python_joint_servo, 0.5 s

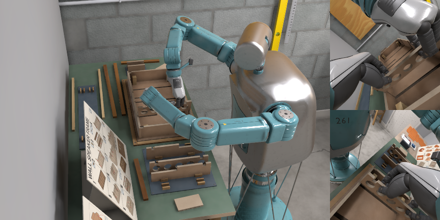R joints 123 46 -97 121 114 -69 -17, 395 -131 131, -3 -26 -96, 1 96 -26, 3, tips 15 37 124, 20 55 125, 4 56 125. L joints 106 9 -90 73 125 -46 -39, 519 -135 129, -3 -27 -96, 1 96 -27, 3, tips 15 -37 124, 21 -55 125, 5 -55 124. Torso joints 219. Base. Camera 742 1268 1197, -16 -78 -61, -98 20 1
right.servo_j([2.139, 0.811, -1.692, 2.104, 1.991, -1.213, -0.294])
right.gripper.move(0.003)
right.move_thumb(0.015, 0.037, 0.124)
right.move_index(0.020, 0.055, 0.125)
right.move_middle(0.004, 0.056, 0.125)
left.servo_j([1.842, 0.149, -1.579, 1.275, 2.173, -0.804, -0.674])
left.gripper.move(0.003)
left.move_thumb(0.015, -0.037, 0.124)
left.move_index(0.021, -0.055, 0.125)
left.move_middle(0.005, -0.055, 0.124)
torso.move(0.219)
base.move(0.000, 0.000, 0.000)

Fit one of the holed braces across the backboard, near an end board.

right.servo_j([2.134, 0.812, -1.695, 2.130, 1.950, -1.187, -0.274])
right.gripper.move(0.000)
right.move_thumb(0.018, 0.069, 0.108)
right.move_index(0.020, 0.033, 0.114)
right.move_middle(0.005, 0.044, 0.119)
left.servo_j([1.851, 0.162, -1.589, 1.299, 2.151, -0.794, -0.665])
left.gripper.move(0.000)
left.move_thumb(0.019, -0.070, 0.107)
left.move_index(0.019, -0.031, 0.113)
left.move_middle(0.005, -0.045, 0.119)
